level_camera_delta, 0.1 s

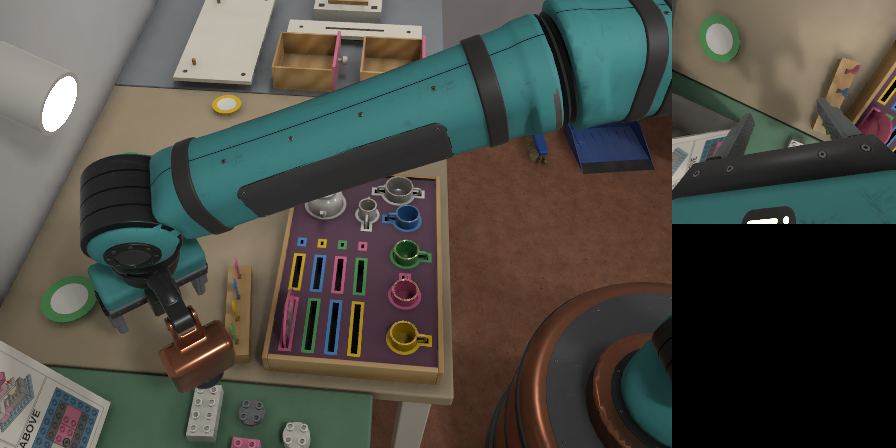R -212 633 408, -13 97 20, 84 0 55, 88. Camera 731, 0 77 64, 100 0 0

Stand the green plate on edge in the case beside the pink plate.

R470512517514459513500
